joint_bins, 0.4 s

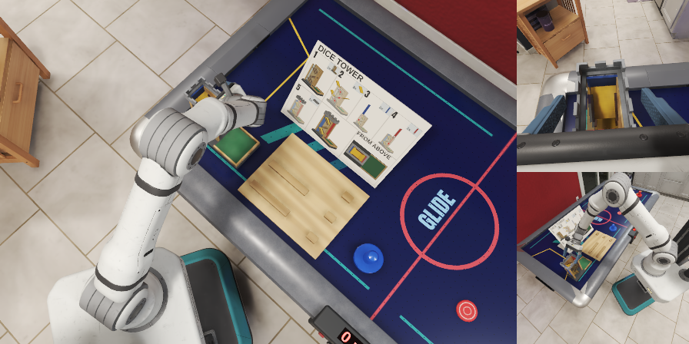R joints 51 43 103 71 53 44, 549 -334 996, 66 39 -64, 50 -86 0, 104. Torso joints 588. Base. Camera -57 -289 2103, 29 -10 -95, -31 -95 0

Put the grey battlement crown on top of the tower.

136 104 129 109 141 150 252 128 128 128 128
